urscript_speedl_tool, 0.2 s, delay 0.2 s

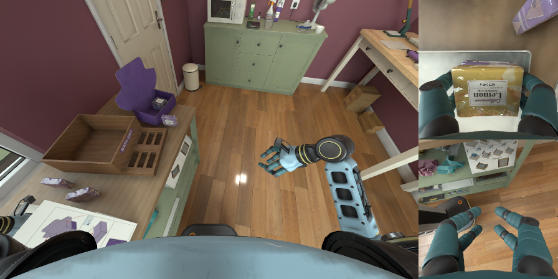R 222 497 243, -48 85 22, 42 0 91, 22, tips 19 -19 131, 19 19 131, -19 19 131, -19 -19 131. L -626 637 53, 2 98 17, 99 0 -12, 86, tips 19 51 131, 19 -51 131, -19 -52 131, -19 52 131. Base. Head 0 54. Camera 1477, 0 81 58, 100 0 0

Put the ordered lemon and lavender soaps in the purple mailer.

speedl(in_tool([0.000, 0.000, 0.000, 0.00, 0.00, 0.00]), a=5) # right
rq_move(205) # right
set_thumb([0.000, 0.000, 0.000]) # right
set_index([0.000, 0.000, 0.000]) # right
set_middle([0.000, 0.000, 0.000]) # right
set_ring([0.000, 0.000, 0.000]) # right
speedl(in_tool([0.000, 0.000, 0.000, 0.00, 0.00, 0.00]), a=5) # left
rq_move(111) # left
set_thumb([0.000, -0.061, -0.001]) # left
set_index([0.000, 0.078, -0.001]) # left
set_middle([0.000, 0.056, -0.001]) # left
set_ring([0.000, -0.057, -0.001]) # left
set_base([0.000, 0.000, 0.00])
set_head([0.00, 0.00])
